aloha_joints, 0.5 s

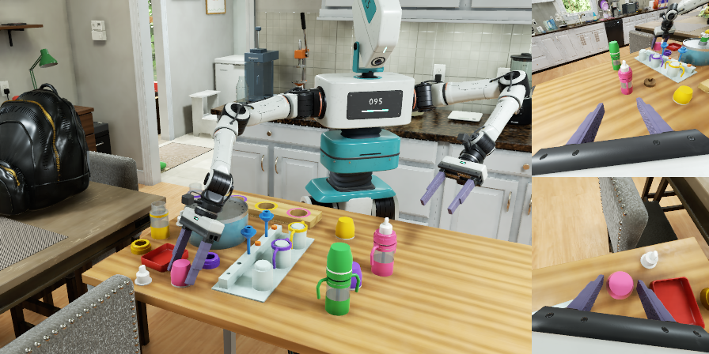R joints 92 61 -123 50 -97 50 62, 540 -708 27, 23 -44 -87, -89 -46 0, 77. L joints 111 41 -130 106 -29 4 -54, 544 27 156, 40 -75 -53, -88 -47 0, 75. Torso joints 400. Base. Camera 1735 -760 715, -92 22 -33, 23 97 0
[1.929, 0.712, -2.277, 1.857, -0.506, 0.078, -0.948, 0.59, 1.609, 1.063, -2.141, 0.881, -1.689, 0.876, 1.090, 0.60, 0.400, 0.000, 0.000, 0.000]

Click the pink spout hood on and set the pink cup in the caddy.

[1.929, 0.712, -2.276, 1.856, -0.506, 0.078, -0.948, 0.59, 1.588, 1.056, -2.139, 0.870, -1.684, 0.859, 1.093, 0.40, 0.400, 0.000, 0.000, 0.000]
